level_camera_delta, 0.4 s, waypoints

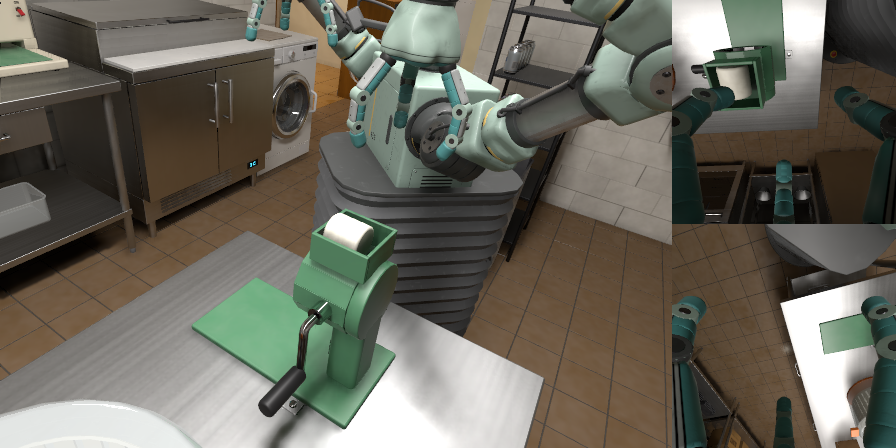R -68 147 859, 0 100 0, 21 0 -98, 142, tips 0 -82 147, 71 41 147, -71 41 147. L 103 192 522, -1 100 -1, 11 1 99, 100, tips 0 58 147, 50 -29 147, -50 -29 146. Camera 561, 6 54 84, 99 -11 0

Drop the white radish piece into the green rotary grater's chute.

R500500499500500500500 L505497506500500500501t500500500i500500500m500500500
